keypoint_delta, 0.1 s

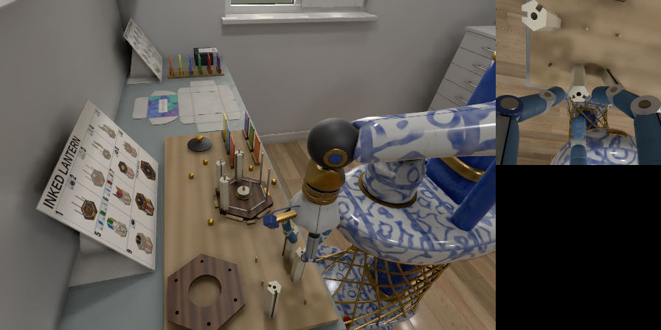R 131 482 332, 0 100 0, 12 0 99, 36, tips 0 -26 147, 22 13 146, -22 13 146. Base. Camera 639, 2 64 77, 100 -3 0

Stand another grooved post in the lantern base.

R500514501498499494500500503t500500500i500500500m499500500 B500500500
